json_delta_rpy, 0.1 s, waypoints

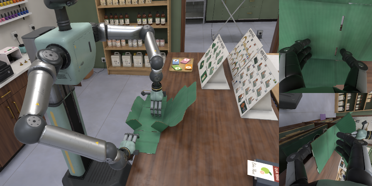R 427 -243 21, 0 87 -50, -1 50 87, 61, tips 0 -41 145, 23 38 146, 0 38 146, -23 38 146. L 502 71 19, 0 -1 -100, -1 100 -1, 81, tips 0 51 144, 23 -48 146, 0 -48 146, -23 -48 146. Base. Camera 707 -989 819, -24 82 -53, 97 23 -8

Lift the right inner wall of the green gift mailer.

{"right": {"position": {"x": 9.7, "y": 2.3, "z": 50.0}, "rotation": {"roll": 4.8, "pitch": -0.1, "yaw": -0.3}, "thumb": {"thumb_x": 0.0, "thumb_y": 0.2, "thumb_z": 0.1}, "index": {"index_x": 0.0, "index_y": -0.5, "index_z": 0.5}, "middle": {"middle_x": 0.0, "middle_y": -0.5, "middle_z": 0.5}, "ring": {"ring_x": 0.0, "ring_y": -0.5, "ring_z": 0.4}}, "left": {"position": {"x": -0.1, "y": 0.4, "z": -9.2}, "rotation": {"roll": -0.2, "pitch": 0.1, "yaw": 0.0}, "grip": 0.63, "thumb": {"thumb_x": 0.0, "thumb_y": -1.4, "thumb_z": 0.2}, "index": {"index_x": 0.0, "index_y": 0.0, "index_z": 1.0}, "middle": {"middle_x": 0.0, "middle_y": 0.6, "middle_z": 0.6}, "ring": {"ring_x": 0.0, "ring_y": -0.2, "ring_z": -0.4}}, "base": {"forward": -0.1, "left": -0.1, "turn_left": 0.0}}
